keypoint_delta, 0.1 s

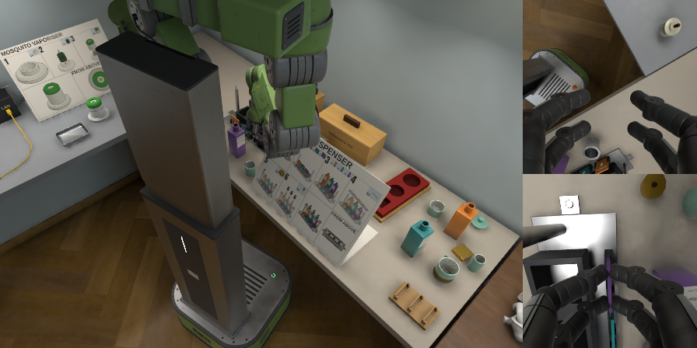R -14 973 1066, -1 100 -1, -77 -1 -64, 0, tips 18 -7 146, 18 6 146, -18 7 145, -18 -6 146. L -442 796 1159, 0 100 0, -13 0 99, 39, tips 18 28 147, 18 -28 147, -18 -28 147, -18 27 147. Base. Camera 1039, -1 75 66, 100 1 0

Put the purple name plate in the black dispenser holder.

R500512500500499501500499501t500528481i500458465m500462472r500538473 L500500500500500504501500495i500499500m500499500r500500500 B500500500
